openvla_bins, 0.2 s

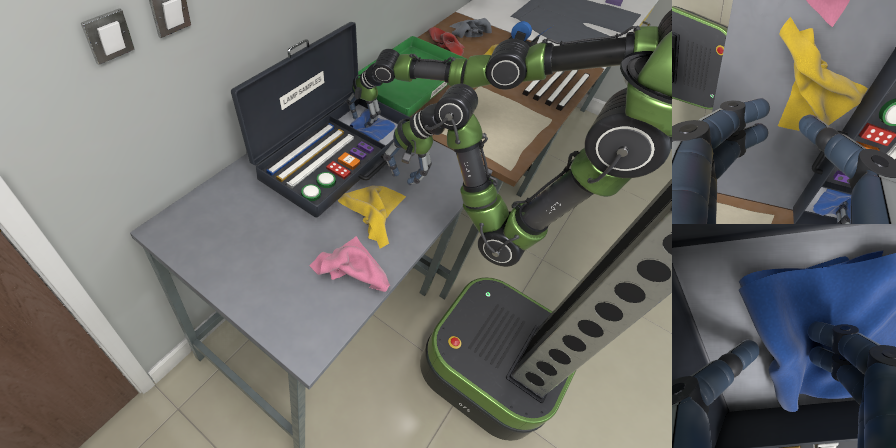R 90 -364 1518, -4 65 76, 78 50 -39, 40, tips 0 -29 145, 12 27 147, -12 28 147. L 170 -125 1097, -6 63 77, -92 -34 21, 24, tips 0 21 146, 12 -20 147, -12 -20 147. Base. Camera 1761, 5 -63 -77

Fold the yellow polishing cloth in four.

128 127 127 128 127 129 80 128 128 128 128 129 128 128 128 128 128 128 128 128 128 128 50 128 128 128 128 128 128 128 128 128 128 128 128
